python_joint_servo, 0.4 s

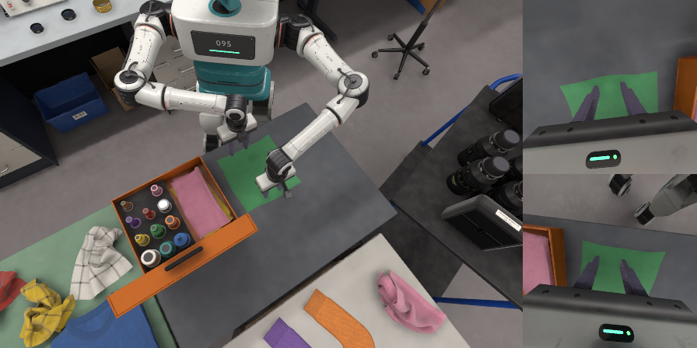R joints 94 2 -95 93 -87 86 -124, 379 63 925, 1 -1 -100, -57 82 -1, 50. L joints 100 35 -114 85 -80 73 -98, 522 206 882, 0 0 -100, 57 -82 0, 50. Torso joints 363. Base. Camera 863 147 1849, -39 1 -92, -8 100 5
right.servo_j([1.640, 0.041, -1.653, 1.628, -1.514, 1.497, -2.168])
right.gripper.move(0.050)
left.servo_j([1.749, 0.607, -1.992, 1.486, -1.390, 1.272, -1.712])
left.gripper.move(0.050)
torso.move(0.363)
base.move(0.000, 0.000, 0.000)

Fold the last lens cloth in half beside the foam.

right.servo_j([1.572, -0.043, -1.705, 1.585, -1.569, 1.439, -2.125])
left.servo_j([1.713, 0.601, -2.000, 1.469, -1.412, 1.240, -1.717])
